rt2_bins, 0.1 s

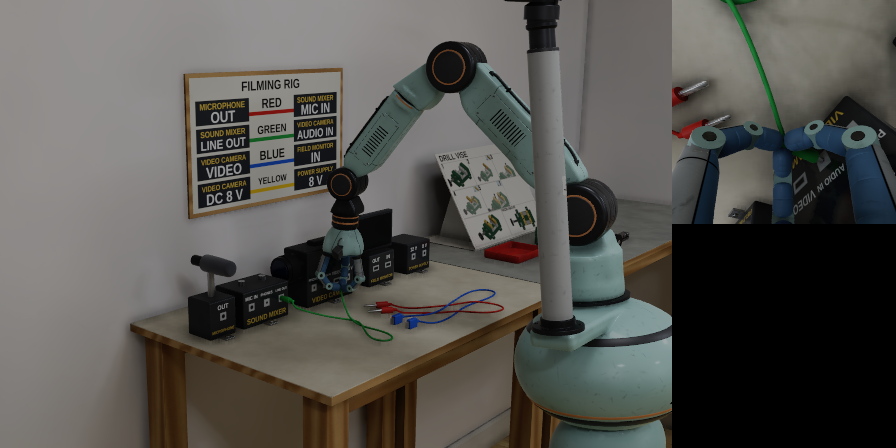R 488 119 39, 8 0 -100, 100 4 8, 4, tips 0 -10 133, 9 4 132, -9 4 132. Base. Camera -743 1527 603, 65 -73 -21, -75 -66 0

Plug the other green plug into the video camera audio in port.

0 128 128 128 128 122 128 255 128 128 128 128 128 128 128 128 128 128 128 128
